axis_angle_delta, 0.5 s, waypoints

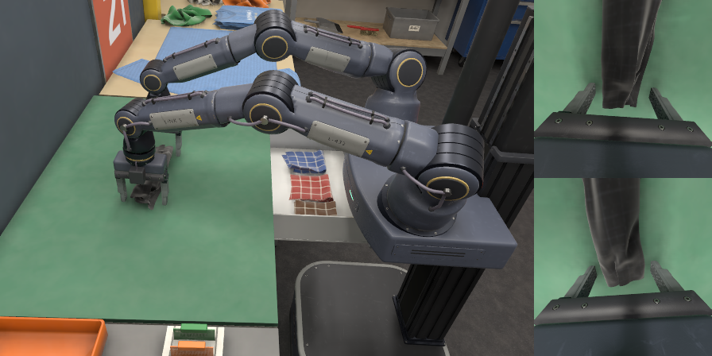R 680 -163 754, 3 0 -100, 100 0 3, 88. L 675 44 753, 3 0 -100, -100 0 -3, 88. Base. Camera 414 822 1443, -3 -79 -61, -100 -2 7

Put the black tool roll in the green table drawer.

right position: -0.1 0.0 -0.2; rotation: -0.20 -0.98 -0.06 0.3; gripper: 2.7
left position: 0.0 0.0 -0.2; rotation: 0.00 -0.76 0.65 0.4; gripper: 2.8
base: 0.0 0.0 0.0
